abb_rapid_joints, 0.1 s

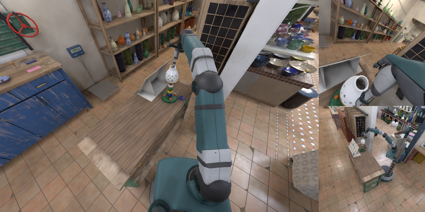R joints -10 46 45 51 16, 789 159 425, 1 17 -99, 100 -4 0, 70, tips 15 -11 123, 15 104 124, 6 44 79. Torso joints 681. Base. Head 7 52. Camera 15 182 847, 61 7 -79, 12 -99 0
MoveAbsJ [-10.5,45.7,45.0,51.1,16.2], vmax, fine, tool0;
g_MoveTo 70.2;
Set_thumb [14.7,-11.4,123.3];
Set_index [15.3,103.9,124.3];
Set_middle [6.1,43.7,79.4];
Set_torso [681.4];
Set_base [0.0,0.0,0.0];
Set_head [6.8,51.7];

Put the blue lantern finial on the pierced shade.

Set_thumb [14.7,-12.1,123.1];
Set_index [15.1,105.6,124.2];
Set_middle [6.1,43.0,74.5];
